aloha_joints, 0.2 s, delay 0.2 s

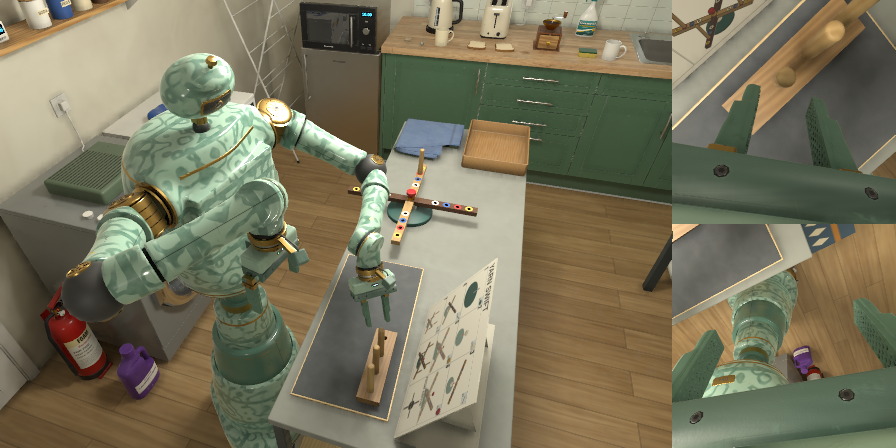R joints 119 48 -93 113 -110 123 -157, 370 -224 442, 0 0 -100, 0 -100 0, 110. L joints 64 23 -81 94 74 -80 53, 481 8 152, 32 -26 -91, -66 -75 -1, 40. Torso joints 468. Base. Camera 809 -682 1127, -41 64 -65, 86 52 -3
[1.110, 0.402, -1.421, 1.647, 1.290, -1.388, 0.928, 0.36, 2.073, 0.841, -1.623, 1.974, -1.913, 2.147, -2.732, 1.00, 0.468, 0.000, 0.000, 0.000]

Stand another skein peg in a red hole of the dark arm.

[1.033, 0.297, -1.435, 1.414, 1.190, -1.237, 0.799, 0.36, 2.074, 0.841, -1.623, 1.974, -1.913, 2.147, -2.731, 1.00, 0.468, 0.000, 0.000, 0.000]
